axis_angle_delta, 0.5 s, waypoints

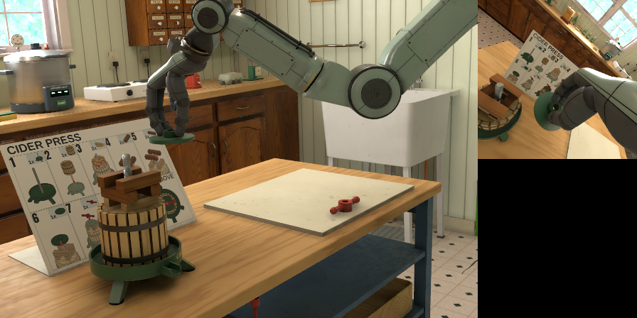R 706 -314 287, 0 0 -100, 49 -87 0, 26, tips 19 33 148, 31 78 150, 8 78 150, -13 51 67. Base. Camera 967 839 482, -33 -92 -23, -94 34 -5

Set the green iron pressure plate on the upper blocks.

position: 10.2 7.3 2.1; rotation: 0.06 -0.09 -0.99 1.7; gripper: 1.1; thumb: 0.1 2.4 -0.7; index: -0.2 -1.3 -0.4; middle: 0.0 -1.2 -0.5; ring: 0.0 0.0 0.0
base: 0.0 0.0 0.0
